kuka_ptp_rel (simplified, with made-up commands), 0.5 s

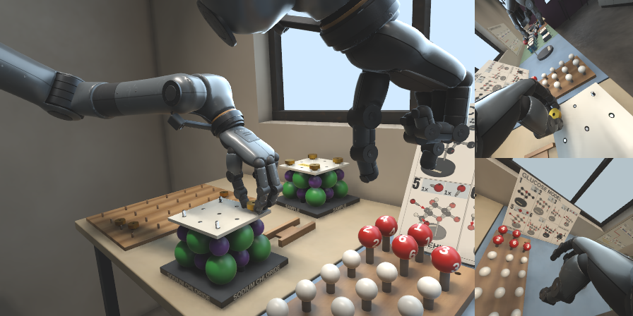R joints 47 111 -71 133 46 -48 86, 501 -400 244, 0 0 -100, 92 -40 0, 40, tips 17 8 124, 27 84 125, 6 44 75, -13 40 67. L joints 54 26 -65 93 63 -54 -7, 527 -114 128, 0 1 -100, -22 97 1, 17, tips 18 -30 123, 25 -64 124, 6 -64 124, -13 -41 58. Torso joints 735. Base. Camera 174 -570 329, 57 80 -20, 80 -59 -8

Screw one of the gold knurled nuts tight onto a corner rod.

R: PTP_REL {A1 0.03, A2 0.09, A3 0.03, A4 0.20, A5 -0.06, A6 -0.12, A7 0.11}
R: GRIP(39.5)
L: PTP_REL {A1 9.23, A2 -10.75, A3 4.10, A4 -24.41, A5 28.61, A6 -19.54, A7 -55.07}
L: SET_thumb({thumb_x -0.9, thumb_y 16.9, thumb_z 4.9})
L: SET_index({index_x 1.0, index_y -9.2, index_z 2.3})
L: SET_middle({middle_x 0.0, middle_y -9.8, middle_z 3.3})
SET_base({forward 0.0, left 0.0, turn_left -0.05})
